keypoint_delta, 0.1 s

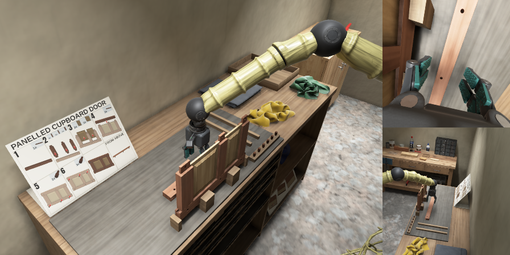R 28 813 854, 1 100 -1, -75 1 66, 75. Base. Camera 918, 0 61 79, 100 0 0

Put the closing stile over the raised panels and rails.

R498527498498501500498500501 B500500500
